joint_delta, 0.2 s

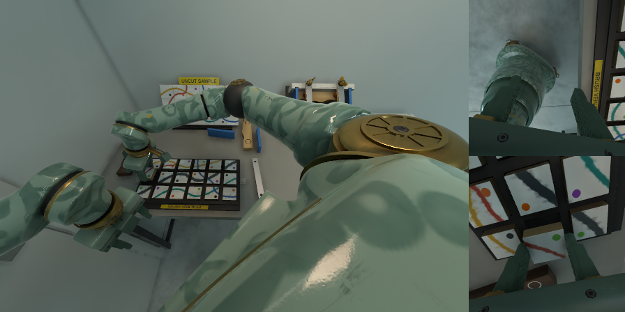R joints 81 23 -90 83 -130 82 -2, 546 -65 54, 16 17 -97, -65 76 2, 45. L joints 85 21 -92 115 -136 108 83, 360 39 102, -1 0 -100, 40 -92 0, 64. Torso joints 357. Base. Head -47 52. Camera 111 -56 527, 42 -46 -78, -73 -68 0

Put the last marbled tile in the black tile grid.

R497498497498495493501490 B500500500
